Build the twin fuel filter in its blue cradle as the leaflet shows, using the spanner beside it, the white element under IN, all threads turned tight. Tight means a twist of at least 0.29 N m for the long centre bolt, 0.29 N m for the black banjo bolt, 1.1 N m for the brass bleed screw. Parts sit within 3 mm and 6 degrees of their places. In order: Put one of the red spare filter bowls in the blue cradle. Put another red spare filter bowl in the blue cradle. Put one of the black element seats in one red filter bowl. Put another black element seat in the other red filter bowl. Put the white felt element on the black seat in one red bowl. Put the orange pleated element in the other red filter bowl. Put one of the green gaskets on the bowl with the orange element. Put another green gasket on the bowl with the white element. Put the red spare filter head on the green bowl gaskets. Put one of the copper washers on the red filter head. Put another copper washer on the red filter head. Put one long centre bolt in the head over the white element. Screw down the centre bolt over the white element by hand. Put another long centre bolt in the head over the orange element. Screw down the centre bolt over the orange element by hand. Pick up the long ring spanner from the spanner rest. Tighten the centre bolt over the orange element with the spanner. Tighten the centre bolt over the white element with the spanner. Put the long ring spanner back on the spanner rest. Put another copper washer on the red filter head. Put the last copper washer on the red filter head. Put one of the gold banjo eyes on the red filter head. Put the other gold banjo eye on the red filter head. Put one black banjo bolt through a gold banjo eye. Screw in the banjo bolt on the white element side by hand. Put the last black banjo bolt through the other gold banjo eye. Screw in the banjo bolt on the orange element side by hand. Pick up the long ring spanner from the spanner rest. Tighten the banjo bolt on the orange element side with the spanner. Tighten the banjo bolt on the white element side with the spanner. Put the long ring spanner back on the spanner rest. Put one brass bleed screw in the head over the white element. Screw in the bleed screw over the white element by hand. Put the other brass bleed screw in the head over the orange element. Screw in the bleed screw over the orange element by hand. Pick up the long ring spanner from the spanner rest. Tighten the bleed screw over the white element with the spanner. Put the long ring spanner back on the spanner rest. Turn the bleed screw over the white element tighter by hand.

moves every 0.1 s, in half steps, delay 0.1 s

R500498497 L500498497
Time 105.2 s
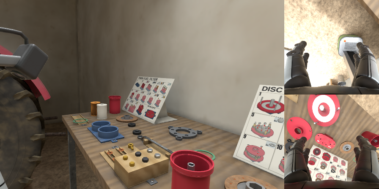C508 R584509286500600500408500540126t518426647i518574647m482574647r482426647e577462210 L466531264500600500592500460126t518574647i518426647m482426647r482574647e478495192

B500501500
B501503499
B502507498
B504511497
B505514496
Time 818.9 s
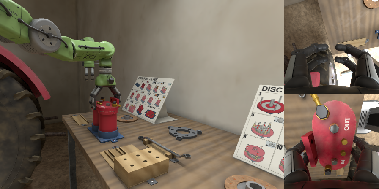C508 R454543447500600500416500446100t518442647i518558647m482558647r482442647e418478378 L405521542500600499533500406015t519515631i518484631m482485631r482516631e371472474

Rt500525500i500461498m500461498r500539498
Rt500509501i500487501m500486501r500513501
Rt500499500i500501500m500501500r500499500
Rt500499500i500501500m500501500r500499500
Rt500499500i500502500m500502500r500499500
Rt500499500i500502500m500502500r500499500
Rt500494500i500505500m500505500r500495500
Rt500492500i500507500m500507500r500491500
Rt500494500i500505500m500505500r500493500
Rt500498500r500498500
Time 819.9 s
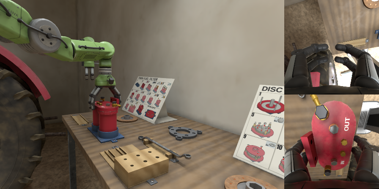C508 R454544447500600500416500445118t518432647i518567647m482567647r482432647e418478378 L406521542500600499533500406015t519515631i518484631m482485631r482516631e371472474

hold
hold
R500494497m500501500r500499500
R500476497r500499500
R500456497t500498500i500503500m500502500r500497500
R499436498m500502500
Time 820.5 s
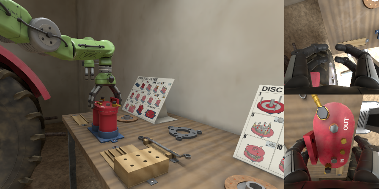C508 R454539447500600500416500445119t518432647i518568647m482568647r482432647e418476378 L406521542500600499533500406015t519515631i518484631m482485631r482516631e371472474

R499426498t500497500m500502500r500498500
R499422498t500497500i500502500m500503500r500498500
R499422496i500502500r500498500
R500422497t500497500i500503500m500503500r500497500
R500426497m500502500
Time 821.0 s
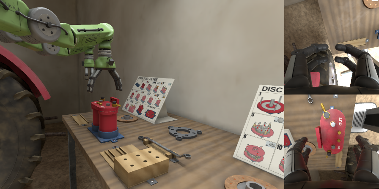C508 R454519447500600500416500445126t518428647i518572646m482573646r482428647e419468379 L405521542500600499533500406015t519515631i518484631m482485631r482516631e371472474

R499452498
hold
hold
hold
R508492464 Lt500503500i500497500m500497500r500503500
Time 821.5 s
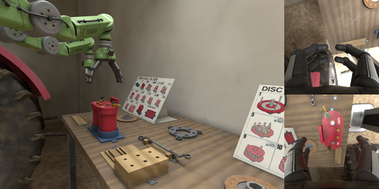C508 R454513447500600500416500445126t518426647i518574647m482574646r482426647e419465379 L406521542500600499533500406015t519515631i518484631m482485631r482516631e371472474

R516484431 Lt500508500i500492500m500492500r500508500
R519480416 Lt500513500i500487500m500486500r500513500
R518480414e491504452 Lt500516503i500483504m500483504r500517504
R519482416e491510454 Lt500515508i500481511m500481511r500519511
R519484418e492512459 Lt500518515i500482515m500482515r500518515e502500503
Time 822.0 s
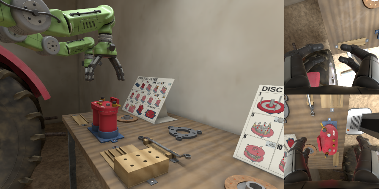C508 R459509428500600501416501445126t518426647i518574647m482574646r482426647e416466366 L405521542500600499533500406050t519533634i518467635m482467635r482533635e371472474

R520482420e491508462 Lt500516512i500481511m500481511r500519511e501496502
R518484424e491506464 Lt500517507i500482506m500482506r500518506e501494502
R512490449498500501500 Lt500516502i500482502m500482502r500518502
R503496478 Lt500520500i500482500m500482500r500518500
Lt500520500i500482500m500482500r500518500
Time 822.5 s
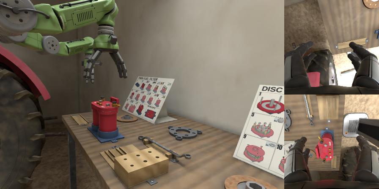C508 R462506413500600500416500445126t518426647i518574647m482574646r482426647e413468358 L405521542500600499533500406106t519560647i518438647m482438647r482562647e371471474

hold
hold
Li500499500r500501500
hold
hold
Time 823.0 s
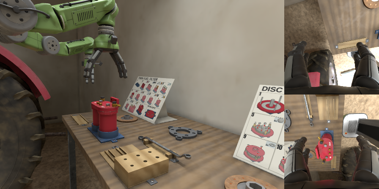C508 R462506413500600500416500445126t518426647i518574647m482574646r482426647e414468358 L406521542500600499533500406126t519574647i518426647m482426647r482574647e371471474

hold
hold
hold
hold
hold
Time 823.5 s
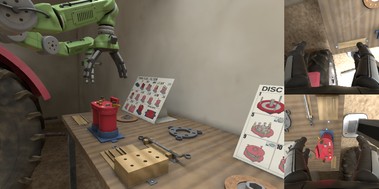C508 R462506413500600500416500445126t518426647i518574647m482574646r482426647e414468358 L406521542500600499533500406126t519574647i518426647m482426647r482574647e371471474

hold
hold
hold
hold
hold
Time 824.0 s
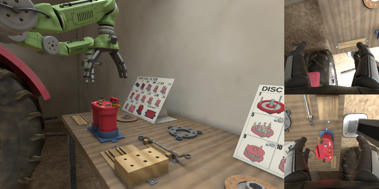C508 R462506413500600500416500445126t518426647i518574647m482574646r482426647e414468358 L406521542500600499533500406126t519574647i518426647m482426647r482574647e371471474

done
